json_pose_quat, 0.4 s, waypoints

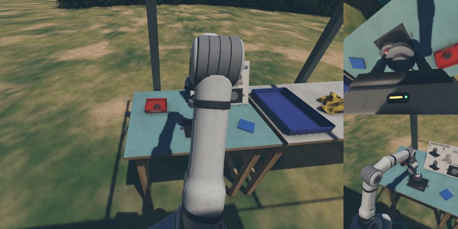R 514 -310 204, 0 0 -100, 74 67 0, 73. Camera -2 109 668, 67 -37 -65, -48 -88 0
{"arm": {"position": [0.514, -0.310, 0.204], "rotation": [0.001, -0.405, -0.914, 0.000], "gripper": 0.073}}

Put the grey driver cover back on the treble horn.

{"arm": {"position": [0.503, -0.356, 0.191], "rotation": [0.001, -0.405, -0.914, 0.003], "gripper": 0.063}}
